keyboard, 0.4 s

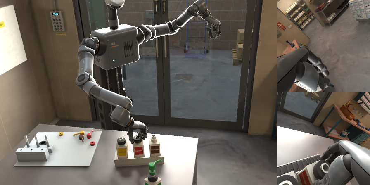R -68 880 1266, 0 100 1, 79 0 61, 49, tips 17 14 124, 26 79 125, 6 80 125, -13 40 67. L 464 527 1892, 0 100 0, -87 0 49, 5, tips 17 -36 124, 24 -57 125, 6 -57 125, -13 -40 67. Base. Camera 1906, -3 43 90, 100 7 0

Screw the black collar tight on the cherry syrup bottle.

R> a1 q7
